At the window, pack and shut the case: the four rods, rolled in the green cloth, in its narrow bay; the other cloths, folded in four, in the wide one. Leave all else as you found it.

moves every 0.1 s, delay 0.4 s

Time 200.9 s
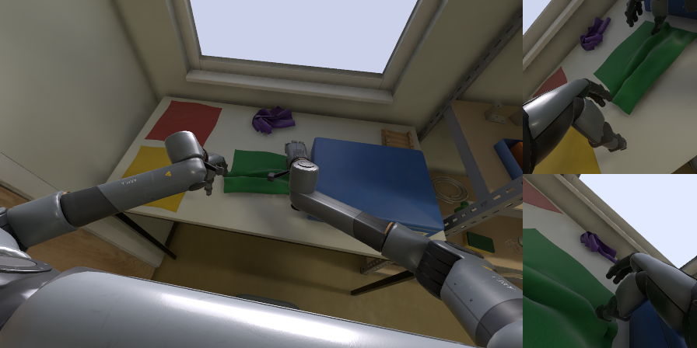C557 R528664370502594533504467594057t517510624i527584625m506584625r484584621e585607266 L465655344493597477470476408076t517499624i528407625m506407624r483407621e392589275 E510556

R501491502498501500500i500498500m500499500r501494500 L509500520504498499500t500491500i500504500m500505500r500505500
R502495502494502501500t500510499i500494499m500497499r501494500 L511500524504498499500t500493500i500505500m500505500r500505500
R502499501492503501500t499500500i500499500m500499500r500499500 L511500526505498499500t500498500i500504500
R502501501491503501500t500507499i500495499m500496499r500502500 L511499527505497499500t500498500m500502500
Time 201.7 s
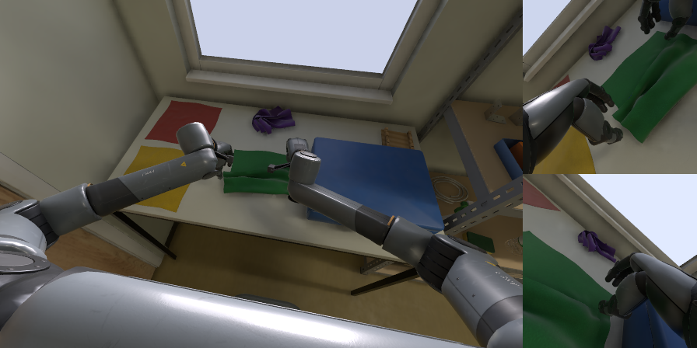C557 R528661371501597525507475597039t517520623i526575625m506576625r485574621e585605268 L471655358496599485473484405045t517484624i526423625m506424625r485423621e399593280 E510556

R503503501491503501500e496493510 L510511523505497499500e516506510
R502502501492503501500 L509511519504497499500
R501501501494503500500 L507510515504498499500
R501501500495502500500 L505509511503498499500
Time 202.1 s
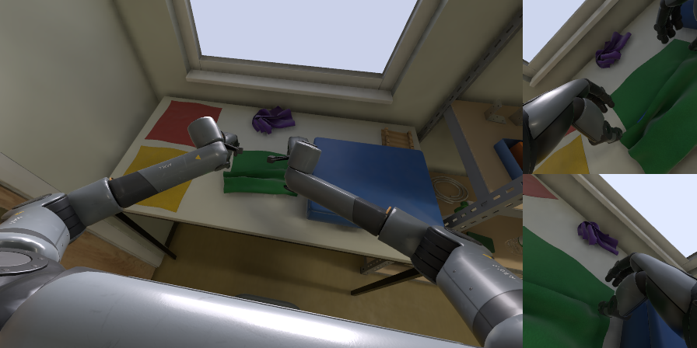C557 R530662371501599512513488599041t517518623i526575624m506576624r485576621e584603271 L476656370498600492477492403042t517483624i526424625m506424624r485423621e406597286 E510556

R501500500497501500500 L503505507
L501502502501500500500
L500500500
hold
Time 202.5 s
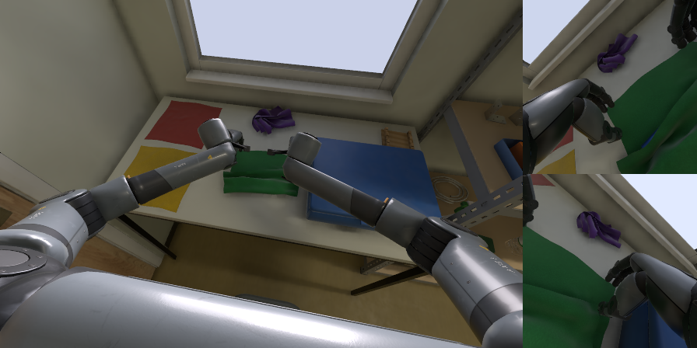C557 R530663370500600502516498599041t517518623i526576624m506576624r485576621e582601274 L479661377500600497481497402042t517482624i526424625m506424624r485423621e413599289 E510556

hold
R500500500500499500500
R501501501500498500500 L500501501
R503501501500496500500 L500502502500499500500
R504502502499494500500 L501503503
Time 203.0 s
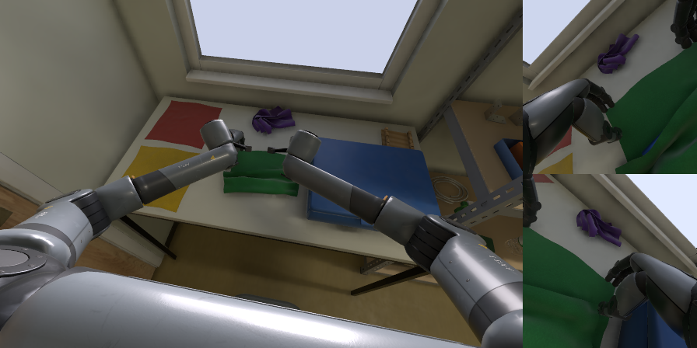C557 R530663371500600499517501598041t517518623i526576624m506576624r485576621e581601275 L480662379500600498481498402042t517482624i526424625m506424624r485423621e415600290 E510556

R504503503499493500500 L501503503
R503504503500494500500 L501504503
R503504502500495500500 L500505502
R502504501500495500500 L500505501
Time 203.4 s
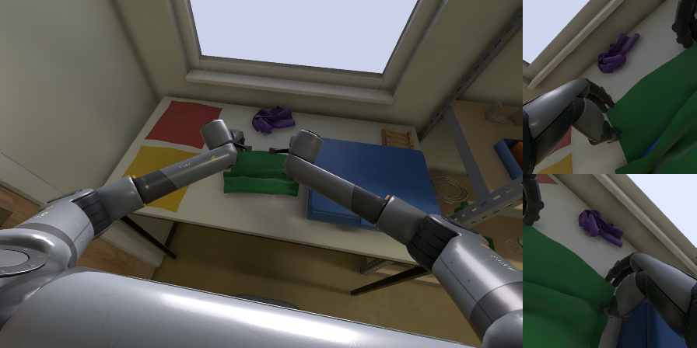C557 R531663371500600499513501599041t517518623i526576624m506576624r485576621e582600275 L480663380500600498482498402042t517482624i526424625m506424624r485423621e416600290 E510556

R502504501 L500504500
R501505500 L500505500
R500505499 L500504500
R500504500 L500503500
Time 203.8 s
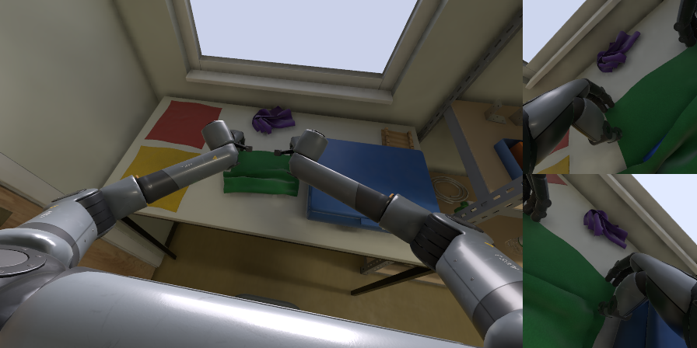C557 R533665372500600498504502600041t517518623i526576624m506576624r485576621e583599276 L480664381500600498482498402042t517482624i526424625m506424624r485423621e417601290 E510556

R499502500 L500502500
hold
hold
hold
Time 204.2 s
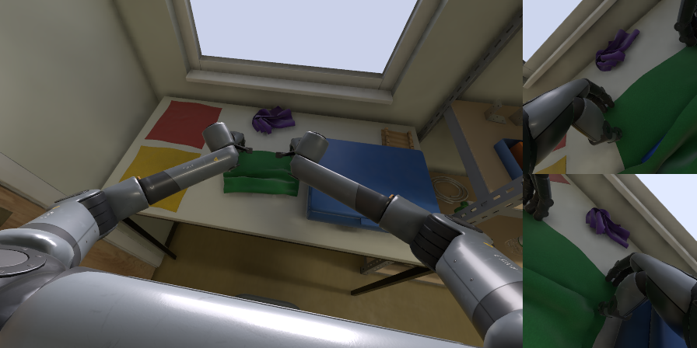C557 R533667372500600498502502600041t517518623i526576624m506576624r485576621e583600276 L481666381500600498482498402042t517482624i526424625m506424624r485423621e418601290 E510556

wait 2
R500502500
R501503500 L500503499i500499500
R500504500
hold
R501504500t500500501 L500504500
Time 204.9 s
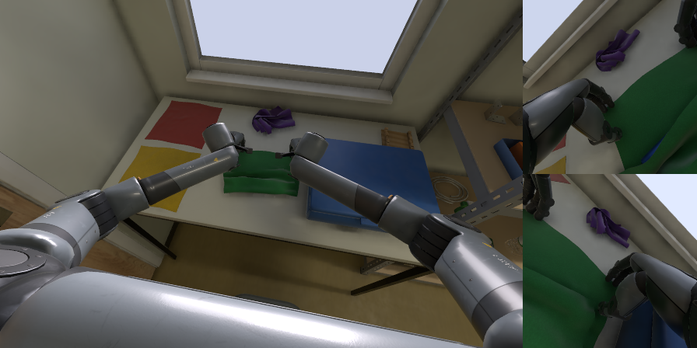C557 R533667372500600498502502600041t517518623i526576624m506576624r485576621e583600276 L481666381500600499482499402042t517482624i526424625m506424624r485423621e418602290 E510556

Ri500501501
Lm500499500
Rm500501501
R501505500
Ri500502500
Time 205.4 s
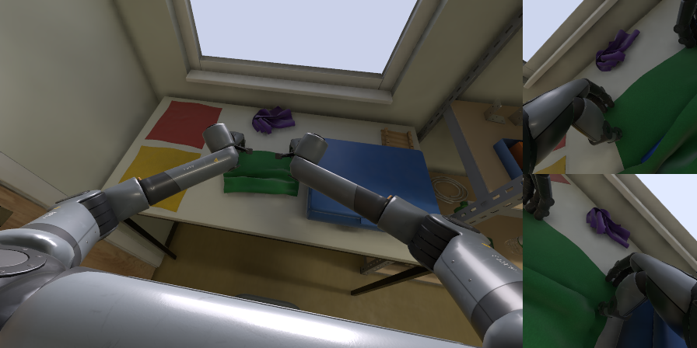C557 R533668373500600499502501600041t517518624i526575624m506576624r485576621e582600276 L481666382500600499482499402042t517482624i526424625m506424624r485423621e418602291 E510556

Rt500502500i500499500m500498500r500498500 Lt500498500i500501500m500501500r500502500
R501505499t500506500i500495500m500495500r500495500 L500504499t500495500i500505500m500504500r500505500
R501505498 Lt500495500m500505500r500505500
R501505497t500506500i499495500m500495500r500495500 L499505498t500495499r501506500
R501505497t500505500i499494500m500495500r500495500 L499505497t500495499i500505500m500505500r501506500
R501505497t500505500m500495500r500495500 L499505497m500504500r501506500
Rt500505500i499494500m500495500r500495500 L499505497t500497500i500504500m500505500r501506500
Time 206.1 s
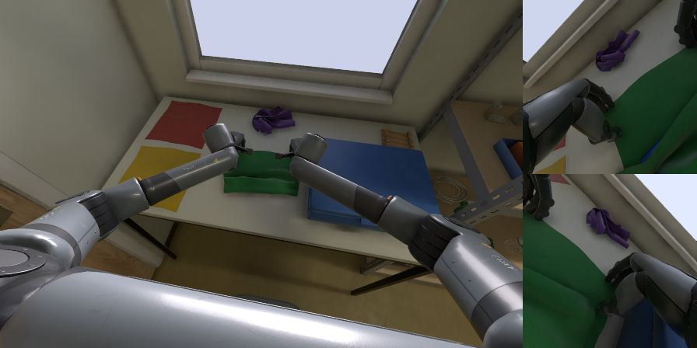C557 R533668373500600499502501600036t517520624i526573625m506573625r485573621e583600276 L481666381500600499482499402038t517480624i526426625m506426624r485426621e418602290 E510556

R501505498t500505500i499494500m500495500r500495500 Li500504500m500505500r501506500
R501505497t500506500i499494500m500495500r500495500 L498504497t500498500i500504500m500504500r501506500
R501505497499500500500t500506500i499494500m500495500r500495500 Lt499497500i500504500m500504500r501506500
R501505498t500506500i499494500m500495500r500495500 L498505498i500504500m500505500r501506500
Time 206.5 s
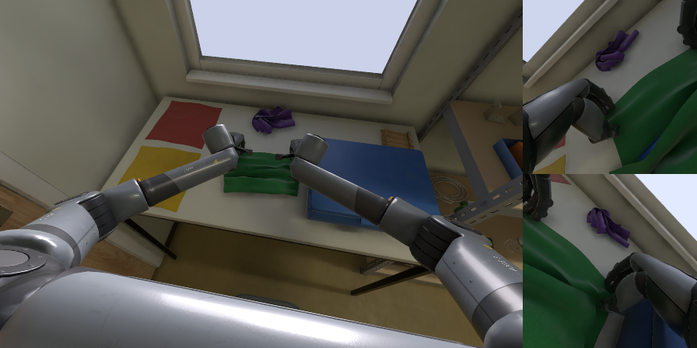C557 R533668372500600499502501600025t517525624i525567625m506567625r486567621e583600275 L481667381500600500482500402027t517475623i526430624m506432624r486433621e418602290 E510556

R501505498t500507500i499494500m500495500r500495500 L499505498t500497500i500504500r501506500
R502505498t500507500i499494500m500495500r500495500 L499505497t500497500i500504500m500505500r501506499
R502505498t500507500i499493500m500495500r500495500 L498505497t500496500i500504500m500505500r501506499
R502505498t500507499i499493499m500495500r500495500 Lt500496500i500504500r501506500
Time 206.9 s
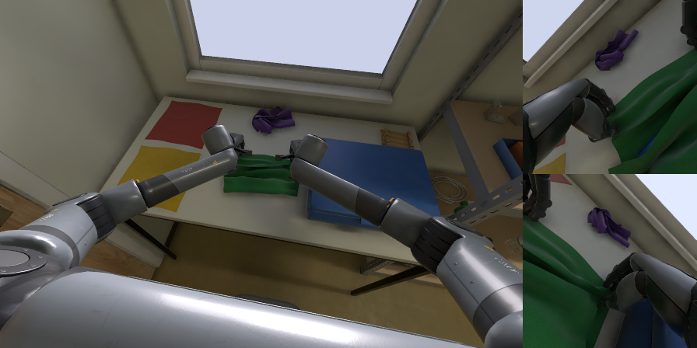C557 R532668371500600499502501600013t516531624i525560625m506561625r486561621e584601275 L480667380500600499482499402020t517472623i525434624m506437624r486441621e417602289 E510556

R502505498t500508499i499493498m500494500r500495500 L498505498t500496500i500504500m500505500
Rt501508499i500496499m500494500r500495500 Lt500495500i500504500m500505500r500504500
Rt501503499m500494499r500495500 L498505499t500494500i500504500m500505500
Rt502512496i499492497m500496498r500496500 Lt500498500i500505500m500501500
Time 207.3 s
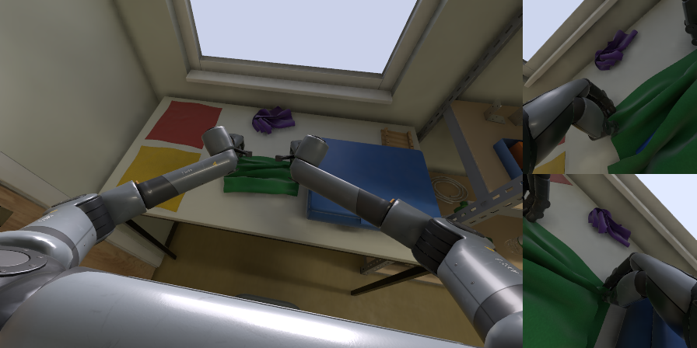C557 R532668370500600499502501600000t516538625i524554626m506555625r487555621e584601275 L480667379500600499482499402012t517469623i525439624m506443624r487448621e417602289 E510556

Rt503523491i499485494m500494496 Li499505500
Rt504532486i498481492m500491495 Li499506500
Rt504532486 Lt500493498i500504499m500502499r500498500
Lt501482495i499508497m500505498r500499500
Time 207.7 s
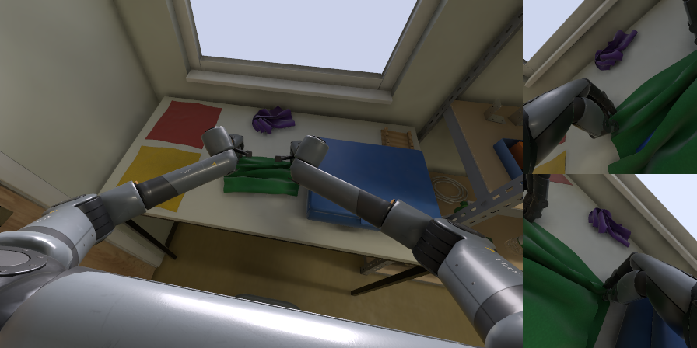C557 R532668370500600499502501600000t516538625i524553626m506552626r487550621e584601274 L480666379500600499482499402009t517469625i525442625m506445625r487452621e416602289 E510556

L498505499t503473491i499512494m500508496
Lt504469488i499515493m500510496
L499504500t503476490
hold
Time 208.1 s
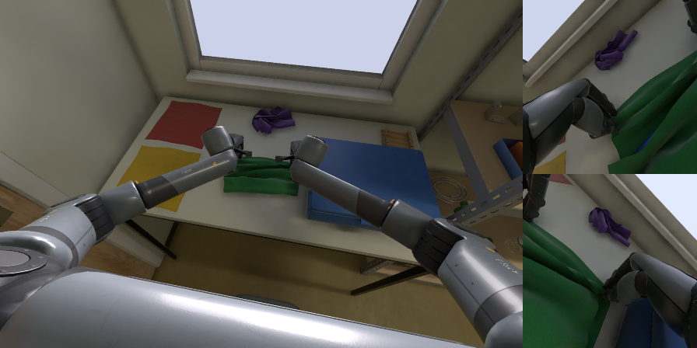C557 R532668370500600498502502600000t516540625i524551625m506552625r487548621e584601274 L480666379500600499482499402008t517469624i524445625m506445625r487452621e416602289 E510556

hold
R502503499 L499502500i499514494r500501500
R501502498 L498500499
R501500497500501500500 L498498497
R501497496 L498494495t504477490m500506497
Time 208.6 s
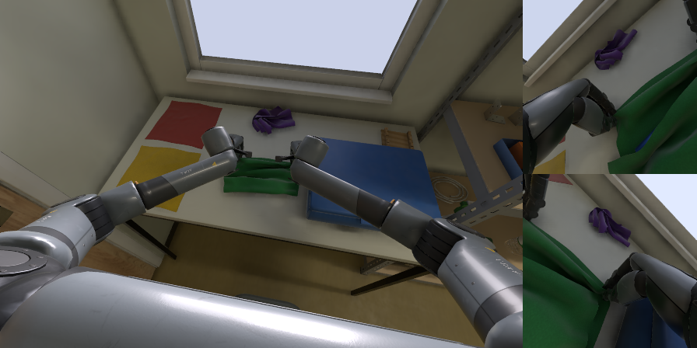C557 R532668370500600498502502600000t516540625i524551625m506552625r487548621e584601274 L480667378500600499482499402000t516460623i524447624m506449624r487452621e416602289 E510556

R501495494501502500500 L498491494501500501500
R500493493 L498490493
R499494493 L498491492
R499494493500501500500 L498491492
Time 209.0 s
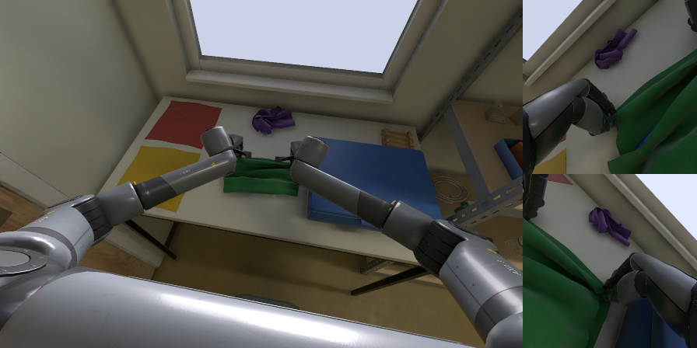C557 R532667368500600498503502600000t516540625i524551625m506552625r487548621e585601273 L480666377500600498482498402000t516460623i524446624m506449624r487452621e415602287 E510556

R499495492 L497492491
R499496492500501500500 L497493491
R499497492 L498493490
R499496492 L498493490
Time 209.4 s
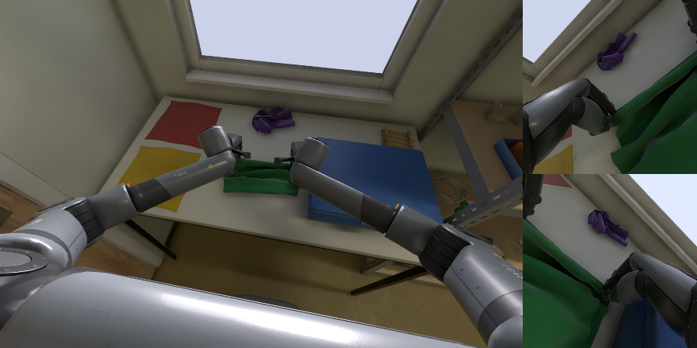C557 R532665366500600499504501600000t516540625i524551625m506552625r487548621e586602271 L479662374499600499482499402000t516460623i524446624m506449624r487453621e412602286 E510556

R498496491500501499500 L497494490
R499497491 L497495490
R499497491500501500500 L497495489
R499496492 L498495489
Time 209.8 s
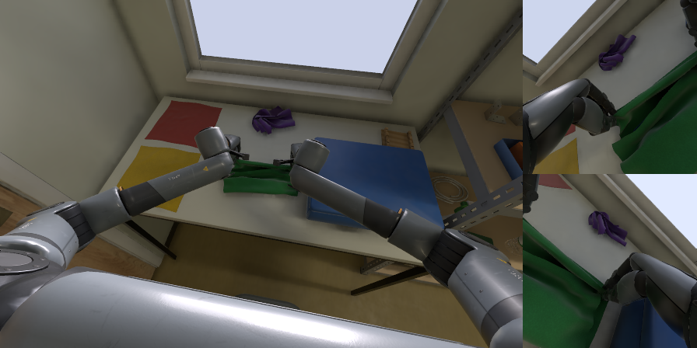C557 R531663362500600499505501600000t516540625i524551625m506552625r487548621e588602269 L478659370499600499482499402000t516460623i524446624m506449624r487453621e409601284 E510556

R498495492500502500500 L498496489
R499496492 L497497489
R498496491 L497497489
R498496491499501500500 L497496489
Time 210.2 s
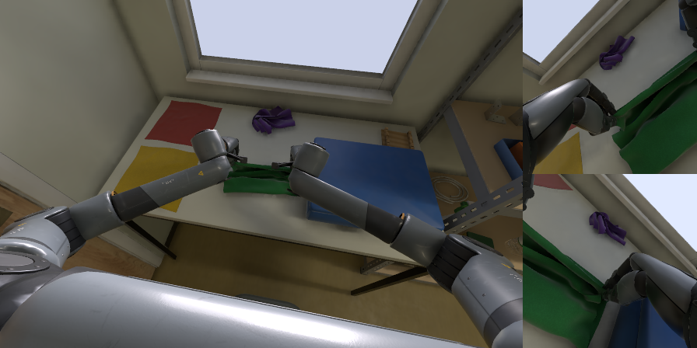C557 R530661358500600500507500600000t516540625i524551625m506552625r487548621e589603267 L477656365499600499482499402000t516460623i524446624m506449624r487453621e406600281 E510556

R499497491 L497497488
R499497492500501500500e504499498 L498498488e492497494
R499498491 L498498488e493497494
R498497491 L497498488e493498493
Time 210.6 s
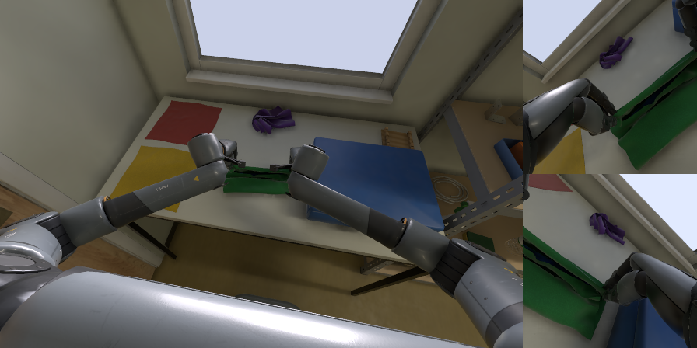C557 R529659355500600500509500600000t516540625i524551625m506552625r487548621e590604265 L476655360499600499482499402000t516460623i524446624m506449624r487453621e404600278 E510556

R499498492 L498499490e494498493
R499498493 L498499491
R499499495 L498499493
R500500496 L498500495
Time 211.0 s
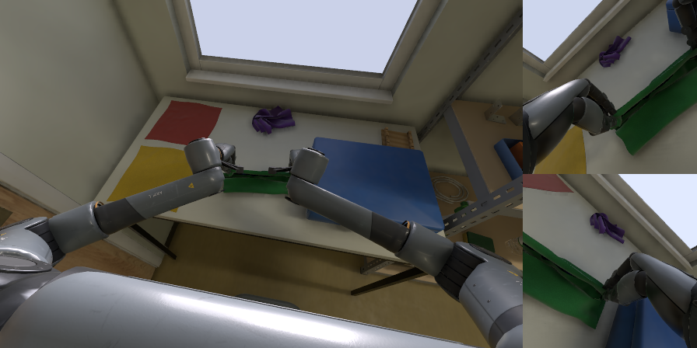C557 R528658351500600499510501600000t516540625i524551625m506552625r487548621e592604264 L475654355499600499482499402000t516460623i524446624m506449624r487453621e401599275 E510556

R500500498
hold
L500500500
hold
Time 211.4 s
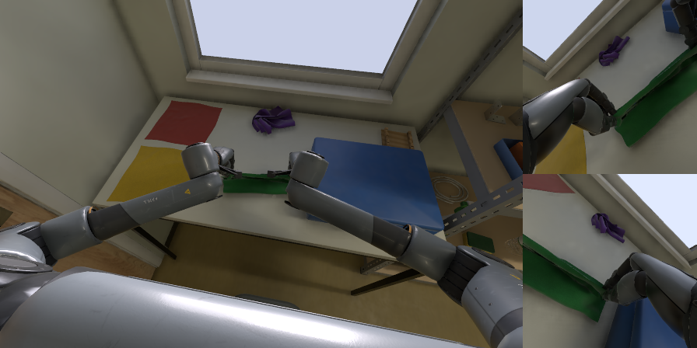C557 R528657348500600499510501600000t516540625i524551625m506552625r487548621e593605262 L475653352499600499482499402000t516460623i524446624m506449624r487453621e399598273 E510556

hold
hold
hold
hold
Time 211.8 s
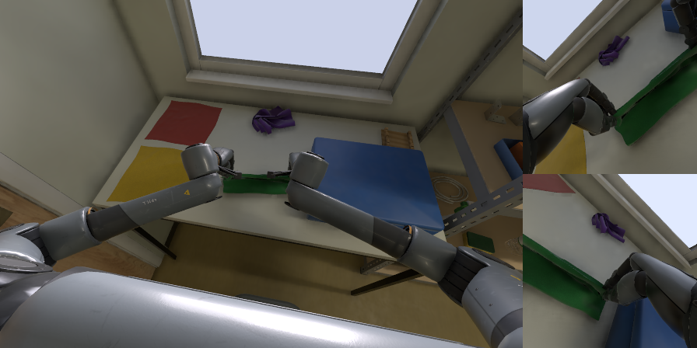C557 R528657348500600499510501600000t516540625i524551625m506552625r487548621e593605262 L475653351499600499482499402000t516460623i524446624m506449624r487453621e398598272 E510556

hold
hold
hold
hold
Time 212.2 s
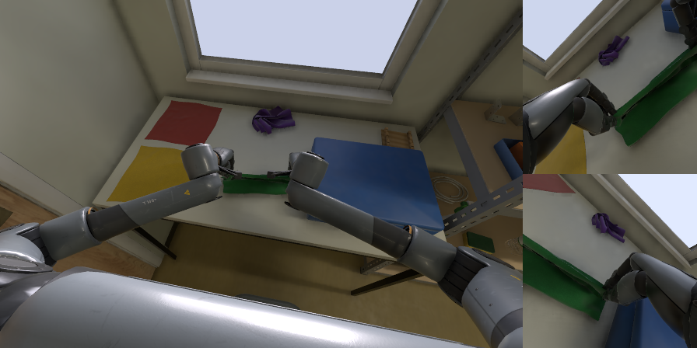C557 R528657348500600499510501600000t516540625i524551625m506552625r487548621e593605262 L475653351499600499482499402000t516460623i524446624m506449624r487453621e399598272 E510556

hold
R500499499 L500500498
R500499497 L499500496
R499500494 L499500494501500499500
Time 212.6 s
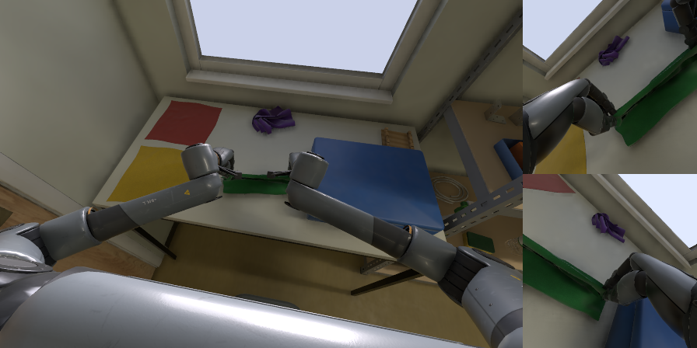C557 R528657348500600499510501600000t516540625i524551625m506552625r487548621e593605262 L475653351499600499482499402000t516460623i524446624m506449624r487453621e399598272 E510556

R499500492501500499500 L499500493
R498500490501501499500 L499500491
R497500488501501500500 L499501489501500499500
R497500488501500500500 L499501489
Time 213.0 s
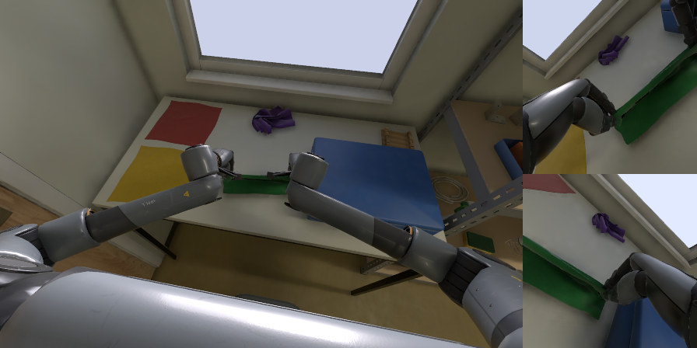C557 R528657347500600499510501600000t516540625i524551625m506552625r487548621e593605262 L474653350499600499482499402000t516460623i524446624m506449624r487453621e398598271 E510556

R498500488501500500500 L498501488501500500500
R498500488 L498501489501500500500
R497500489501500500500 L498502489501500500500
R498501489501500499500 L498502489
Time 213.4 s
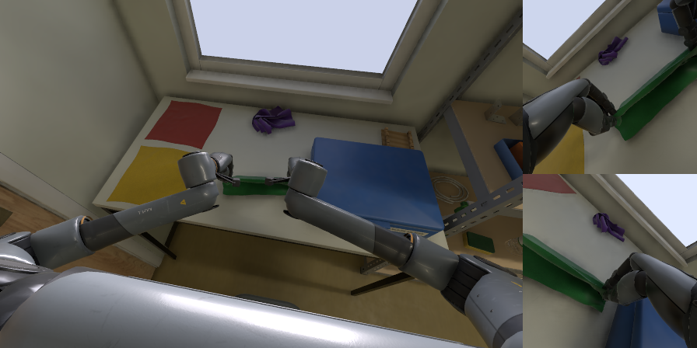C557 R527657343500600501511499599000t516540625i524551625m506552625r487548621e593606259 L474654346501600501482501402000t516460623i524446624m506449624r487453621e397598268 E510556

R498502488501500499500 L499503489501500499500
R498502488502500500500 L499503489502500499500
R498502488e504501494 L498504489
R498502489501500500500e503500495 L498504489501500500500
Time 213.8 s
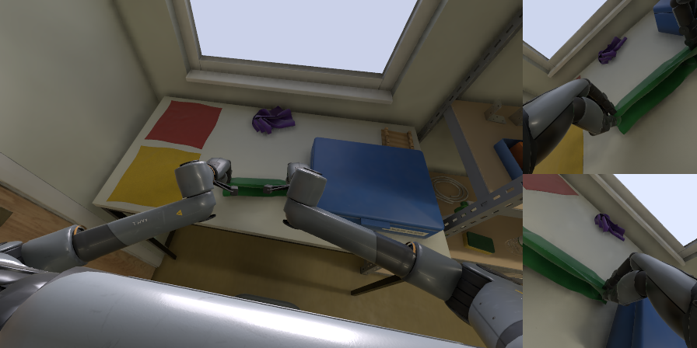C557 R526657338500600502511498599000t516540625i524551625m506552625r487548621e594607256 L473654342500600503482503402000t516460623i524446624m506449624r487453621e395598264 E510556

R498502489501500500500e502501494 L498504490501500500500
R497504488501500500500 L498504490501500500500
R497504488502500499500 L498504489501500500500
R498503489 L498504489501500500500e496497492
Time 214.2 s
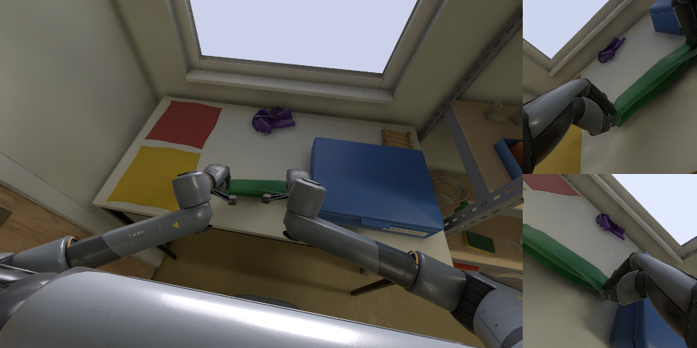C557 R525657333501600504511496599000t516540625i524551625m506552625r487548621e595608253 L472656337501600505483505402000t516460623i524446624m506449624r487453621e393598260 E510556

R499503489501500500500 L498504490502500500500e496497493
R499504490501500500500 L499504491e498499492
R499504492 L499504492
R499503494501500500500 L499503494501500499500
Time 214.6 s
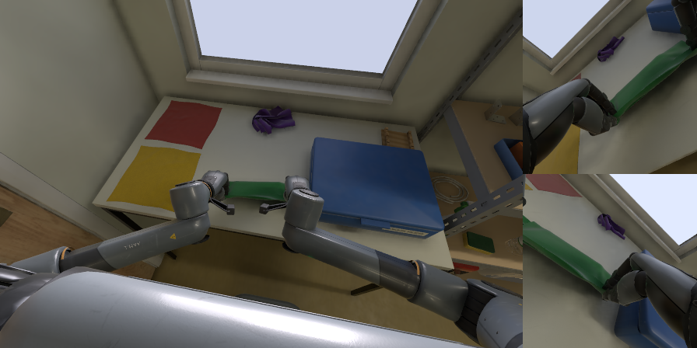C557 R524659329501600506511493599000t516540625i524551625m506552625r487548621e596609250 L472657333501600506483506402000t516460623i524446624m506449624r487453621e392598255 E510556

R499502495 L499503496
hold
hold
hold
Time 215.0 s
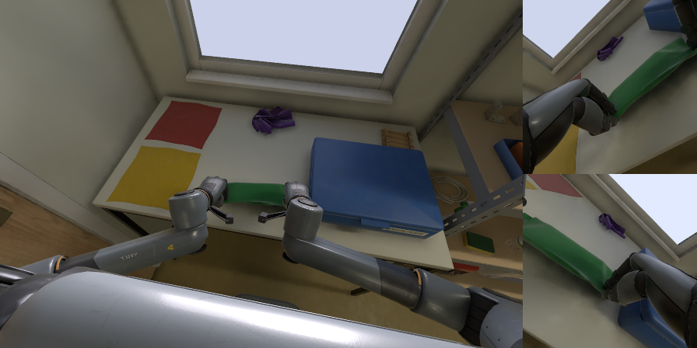C557 R523660324501600508511492599000t516540625i524551625m506552625r487548621e596610247 L471659329501600508483508402000t516460623i524446624m506449624r487453621e391598252 E510556

hold
hold
hold
hold
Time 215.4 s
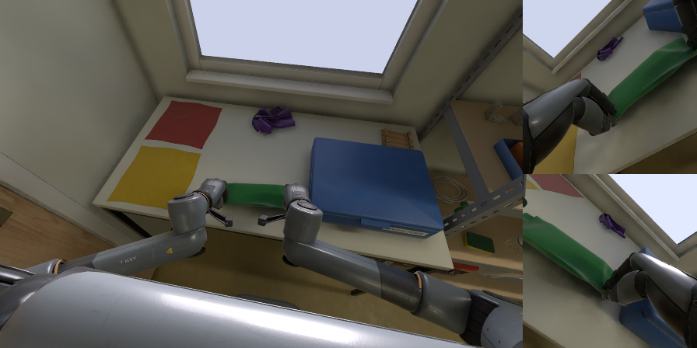C557 R523661323501600509511491599000t516540625i524551625m506552625r487548621e596610246 L471660328502600509483509402000t516460623i524446624m506449624r487453621e391598251 E510556

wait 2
R500501500 L500501499
R500502499 L500502499
R499503499 L500503499
R499505499501500500500 L499505498500499501500
R500505499 L499506498
R500505499 L500505498501499500500
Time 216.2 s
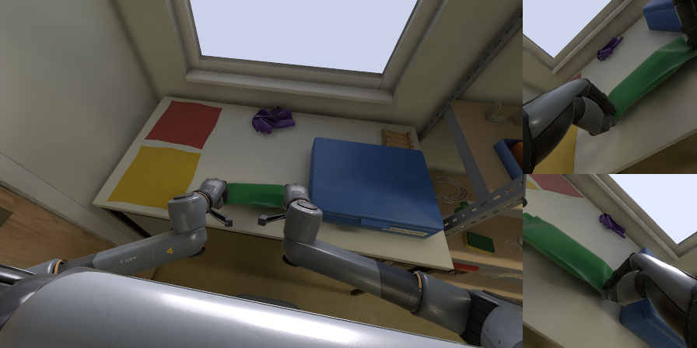C557 R523661323501600509511491599000t516540625i524551625m506552625r487548621e596610246 L471660328502600509483509402000t516460623i524446624m506449624r487453621e391598251 E510556

R500505499500499500500 L500505498
R500505499501499500500 L500506497
R500505500 L500505498500499500500
R500505500 L500505498
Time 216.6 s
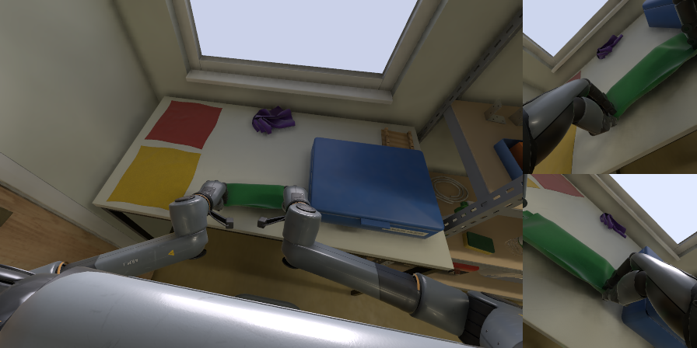C557 R523663323501600509510491599000t516540625i524551625m506552625r487548621e596610245 L471662328501600509483509402000t516460623i524446624m506449624r487453621e392599250 E510556

R500505499 L500505498
R500504499 L500504499501500500500
hold
hold
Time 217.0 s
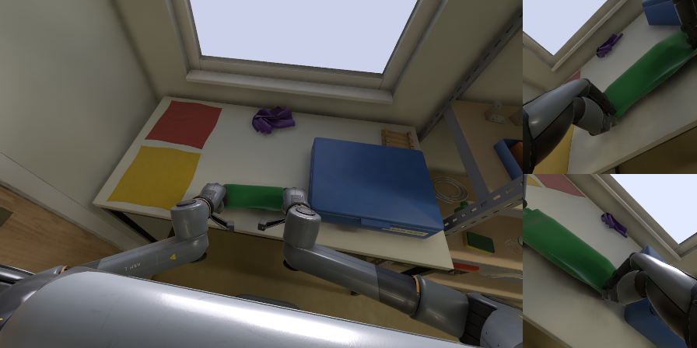C557 R523665323501599510509490599000t516540625i524551625m506552625r487548621e596611245 L471664327501600510484510402000t516460623i524446624m506449624r487453621e393600249 E510556

hold
R500500499t505529488i499484493m500492496r500501500 L500500499t503479491i499513495m500505498r500499500
R500500498t503515494i500495498m500500498r499507501 L500500498t502490495i500504497m500497499r499492501
R500500497t502495499i501510500m500511500r498517502 L499500497t501506500i501492500m500488501r499487501
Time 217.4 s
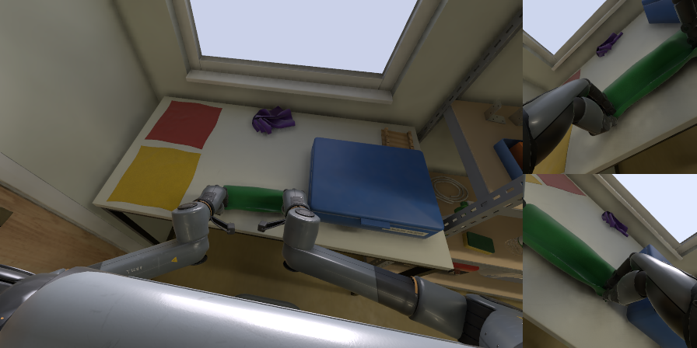C557 R523667323501599510510490599000t515540624i524551625m506552625r487548621e596611244 L471666327501599511485511402000t516460623i524446624m506449624r487453621e393600248 E510556

Rt501486499i502516500m500515500r498518500 L499500497t500514501i501486500m500484501r499484500
R499500498t501483499i502516499m500515499 Lt500517502i501486501m500485501r499489499
R499500498t500487500m500508499r499507498 L500499498t500512501m500492500r499491499
R500500498t500495500i500504500 Lt500505500i500497500m500497500
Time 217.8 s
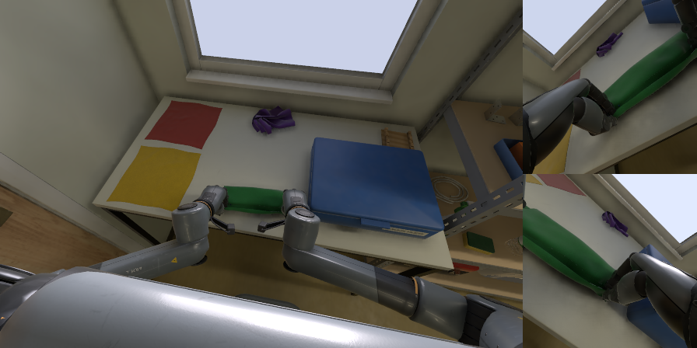C557 R523667322501599510510490599000t516540625i524551625m506553625r487549621e596611244 L471666326501599511485511402000t516460623i524446624m506449624r487451621e393600247 E510556

R500499498r500501500 L499500498t500501500
R500499498m500499500 L499500498i500501500
R500500498 L500499498
hold
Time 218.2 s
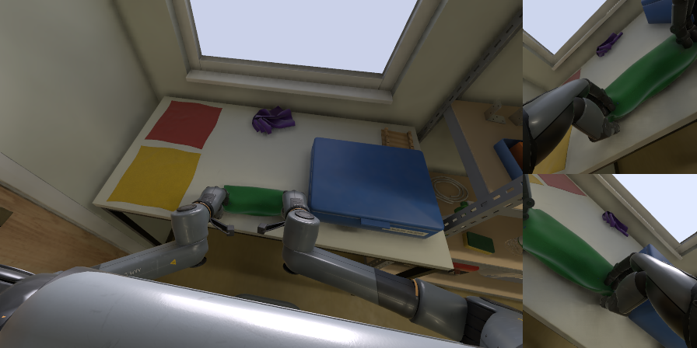C557 R522667321501599510510490599025t517526623i525568625m506568624r486567621e596611243 L470666325501599511485511402026t517474624i525432625m506432624r486435621e393600247 E510556

R500500499 L500500499
hold
hold
hold
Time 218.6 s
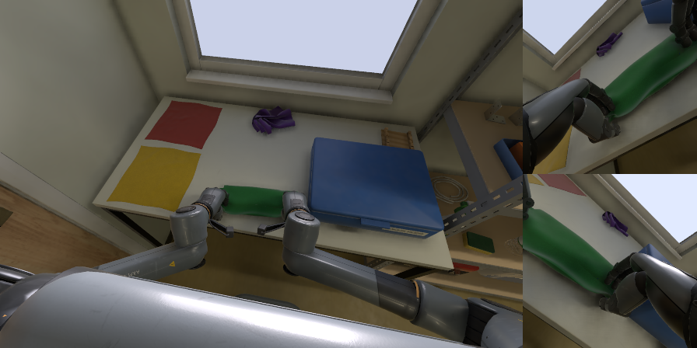C557 R522666320501599510510490599026t517525623i525568625m506568624r486568621e596611243 L470665324501599511485511402027t517475624i525432625m506432624r486432621e393600246 E510556

R500497500 L499497500
R500494500e504498503 L499494500
R501491499 L498491500
R501487499 L497488500
R501484499 L496484500e493490503
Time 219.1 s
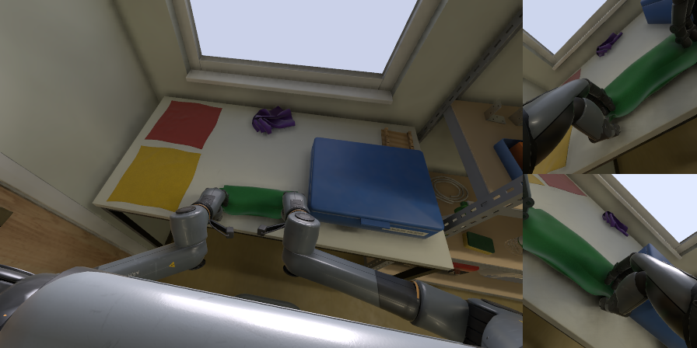C557 R522666320501599510510490599026t517525623i525568625m506568624r486568621e596611243 L470665324501599511485511402027t517475624i525432625m506432624r486432621e393600246 E510556

R501483499 L495483500e492489504
R501485499 L496484500
R501487499 L497487499
R500489499 L498489500
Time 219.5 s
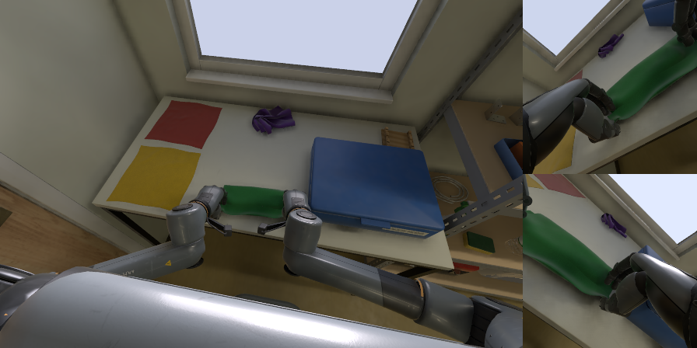C557 R523662320501599510510490599026t517525623i525568625m506568624r486568621e597610243 L469661324501599511485511402027t517475624i525432625m506432624r486432621e391598246 E510556

R500492499 L498493500
L499496500
R500499500
hold
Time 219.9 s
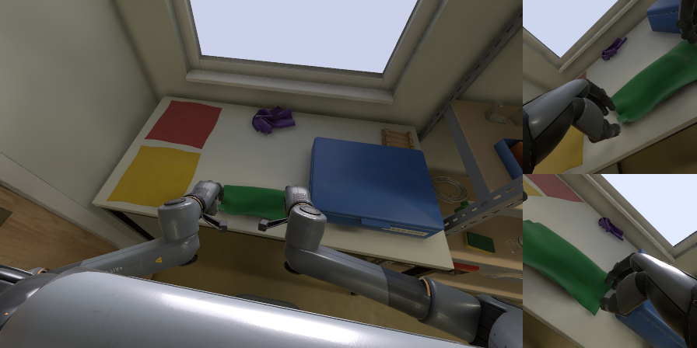C557 R523656319501599510510490599026t517525623i525568625m506568624r486568621e598609244 L468655324502599511485511402027t517475624i525432625m506432624r486432621e388594247 E510556

hold
R502496496502500500500 L499499502501502500500
R505492492505500500500 L497498504502504500500
R508487487507501499500 L495497507503507499500
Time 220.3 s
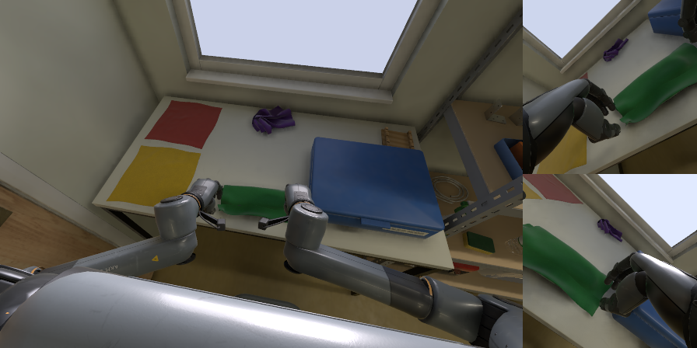C557 R523654319501599510510490599026t517525623i525568625m506568624r486568621e599609244 L467653324501599510485511402027t517475624i525432625m506432624r486432621e387593247 E510556

R511484484509501499500e514492484 L494495509504510499500
R515483482511501499500e518489480 L493495512505513498500
R518484482513501499500e519487477 L492495514506515498500
R521488483513502498500e519485476 L492496514507515497500
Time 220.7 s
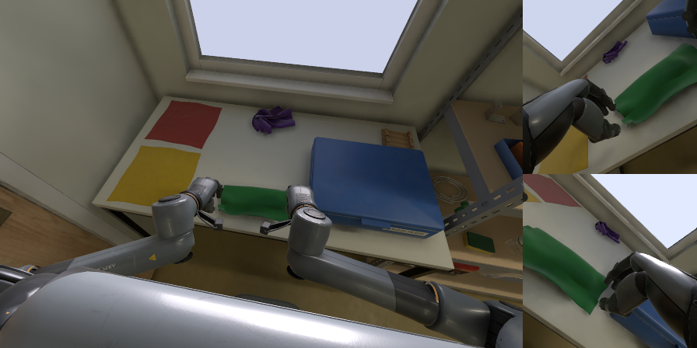C557 R525651317502599515510485598026t517525623i525568625m506568624r486568621e600609242 L466652325502599512481513403027t517475624i525432625m506432624r486432621e386591247 E510556

R523491485513502498500 L493496514507514496500
R524494486514502498500 L493497515507514496500
R525495488514502498500 L493497515506514496500
R527496489513502498500 L494498516506514495500
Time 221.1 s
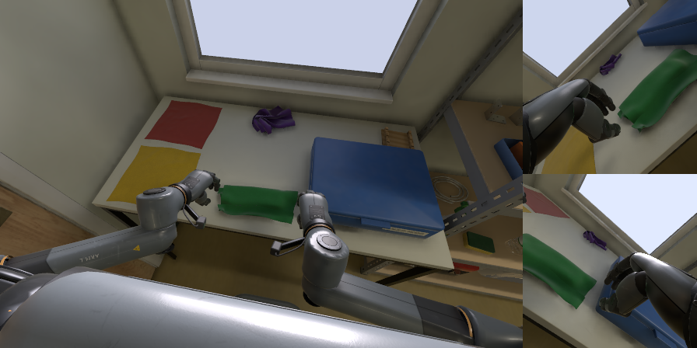C557 R531644310503595532511468594026t517525623i525568625m506568624r486568621e607604233 L463650331507598520462521410027t517475624i525432625m506432624r486432621e382583248 E510556

R528497489513502498500 L496499516507514495500
R528499490513501498500e514478489 L497501516507514494500
R528500491513501498500e512479492 L497501516506514493500
R529500493514501497500e509482493 L497501517506514493500
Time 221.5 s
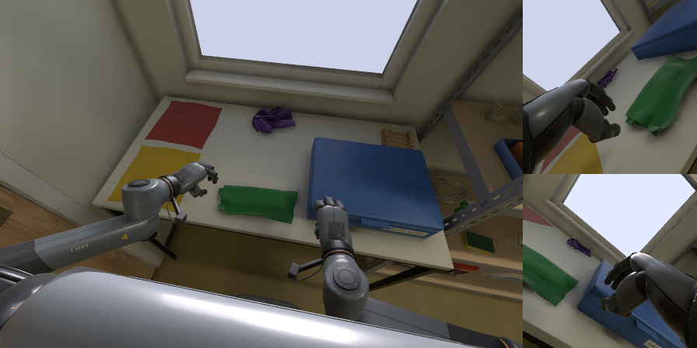C557 R542641305507586550513450585026t517525623i525568625m506568624r486568621e614597223 L461649338518595526446532422027t517475624i525432625m506432624r486432621e380579248 E510556

R529501493514501497500e507484494 L497502517506513493500
R530503493513500498500 L497503516505513492500
R531504493513500498500 L498503516505513491500
R531505494513500498500 L499503516505513491500
